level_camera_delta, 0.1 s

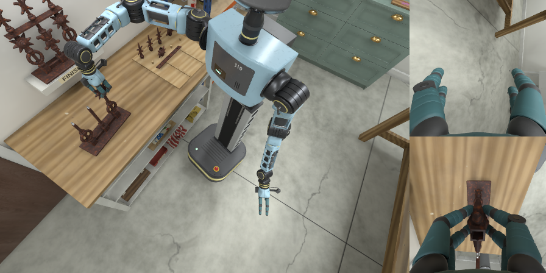R -429 761 576, -2 100 0, 90 2 -44, 11, tips 18 -13 131, 19 15 130, -19 15 130, -19 -13 130. L 438 1209 122, 11 70 -71, -29 -66 -70, 112, tips 19 66 131, 19 -66 131, -19 -66 131, -19 66 131. Base. Camera 1827, 6 90 43, 100 -7 0

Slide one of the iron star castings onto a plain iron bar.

R501525500500500500489t499524489i502461472m502461471r502536476 L500500500500500500500r500500500 B500500500
